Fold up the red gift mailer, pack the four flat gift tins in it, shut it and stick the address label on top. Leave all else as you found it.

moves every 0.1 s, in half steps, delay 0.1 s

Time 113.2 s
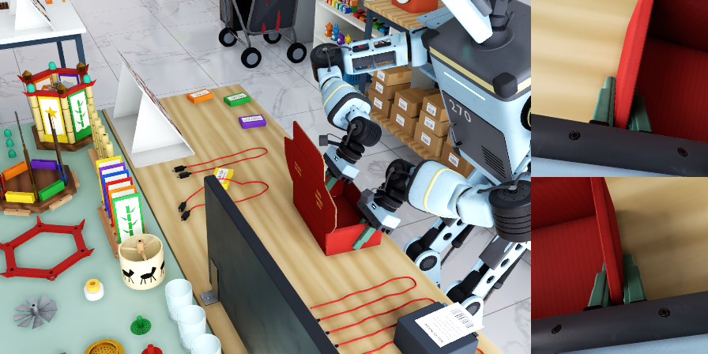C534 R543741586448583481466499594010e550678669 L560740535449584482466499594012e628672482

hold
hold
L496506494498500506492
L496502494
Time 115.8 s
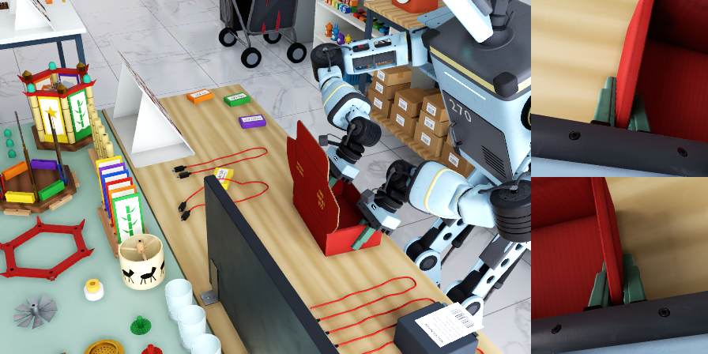C534 R542741586448583481465500594010e550678669 L560740534448583482467499594010e629673481

R500494504498500506500 L498492502
R490496524498500504500 L488492522
R479498546 L477496544
R475502558 L473500556
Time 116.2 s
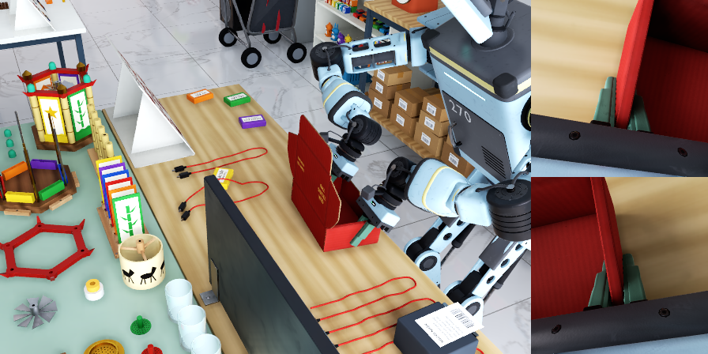C534 R540740591445581480466500594010e551677675 L557739539445582482467499594010e624673484

R475502558e507484560 L473500556e451504545
R475502556e509484558 L473502554
R475500552502500500511e509484554 L475502548500498500510
R483500538 L486500526
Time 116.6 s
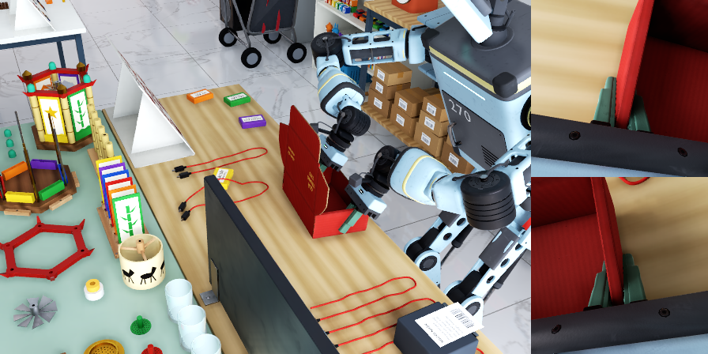C534 R534740603445581480465500594012e553674687 L552739551445582481467500594013e615674494

R492498520500500500522 L498500504500498500521
R498498508 L504498490
R498498508 L504500490
L502500494
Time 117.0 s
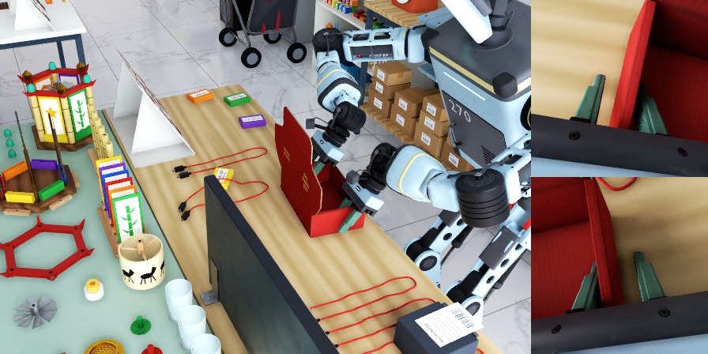C534 R533739606445581480465500594034e554673691 L552738550446582481466499594034e615674494

R498500502
hold
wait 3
L502502502
hold
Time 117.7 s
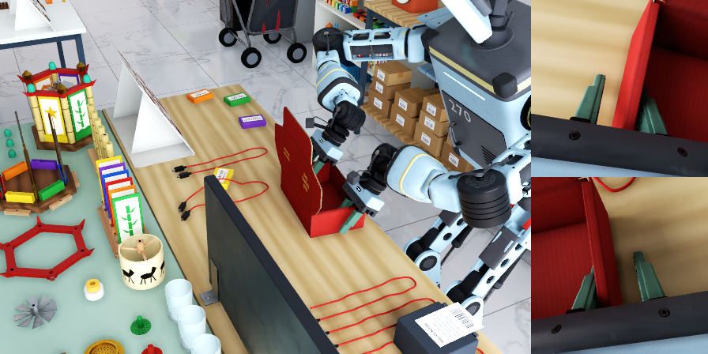C534 R533739606445581480465500594034e554673691 L552738550446582481466500594034e615674493

L502502502
hold
hold
R508466508500500500508 L510464498500500500508
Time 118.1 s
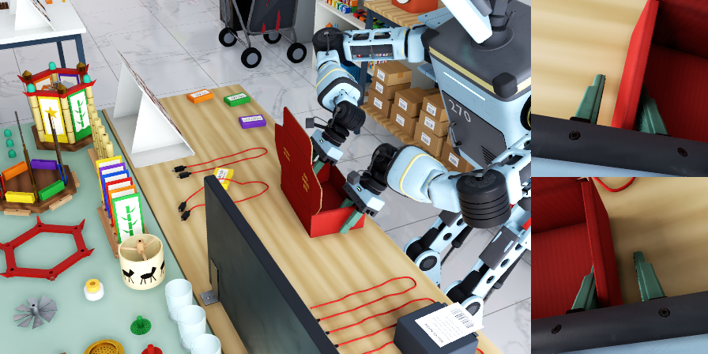C534 R533739606445581480465500594034e554673691 L552739550446582481466500594034e615674494

R516428516500500500516 L522428496500500500516
R520412520e504452526 L526410496e510446480
R516420524502500498508e506452528 L530420490500500496500e514448478
R501442542502500492500e517462546 L543444463502504488500e543458457
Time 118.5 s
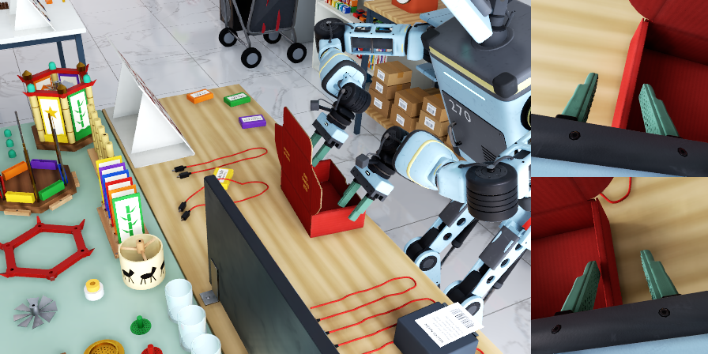C534 R536722611445581480465500594058e555664697 L558722549446582481466500594050e618664489

R489470564504502486508e529472564 L559474433504510480496e575470433
R483480574506502484500 L569486419506512476500e591476431
R483480574506502482508 L573488419506512476500e599478436
R481480576506504482500 L571486419504512476500
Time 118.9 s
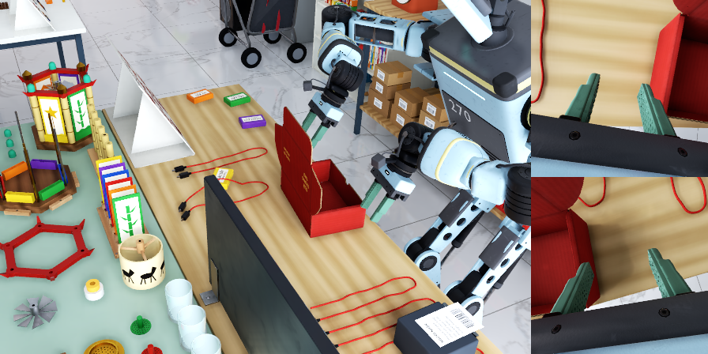C534 R533717625455588484466500594074e562659711 L572717533459590488474501597046e637658475

R481480578506504484508 L571486419504512476497
R485484578504502486500 L571484419504512476500
R491488578504502488509 L571484419504512474497
R497492580504504492500 L571486417504512474500e594492479
